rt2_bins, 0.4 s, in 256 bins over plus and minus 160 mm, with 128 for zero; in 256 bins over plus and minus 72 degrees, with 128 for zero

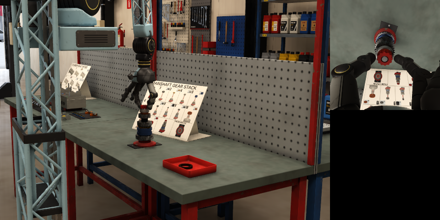R 452 322 201, 0 -1 -100, -35 94 -1, 44, tips 0 -35 176, 30 124 157, 0 32 178, -30 125 157. Camera -356 -1657 544, 41 89 -17, 91 -42 1

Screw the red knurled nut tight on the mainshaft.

0 127 128 128 128 129 209 195 128 132 128 128 128 128 128 124 128 128 128 128
